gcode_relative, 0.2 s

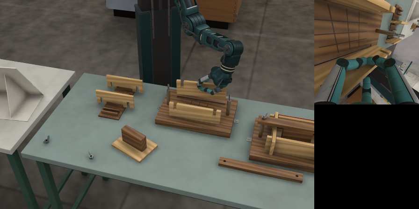R 466 22 113, -45 -54 -71, -70 -27 66, 5, tips 0 -7 148, 6 4 148, -16 9 153. Base. Camera 1703 -528 1133, -74 21 -64, 29 96 -3

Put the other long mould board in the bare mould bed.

G91 G1 X0.1 Y2.2 Z-9.9 A-0.4 B-1.3 C-0.5 S14.8
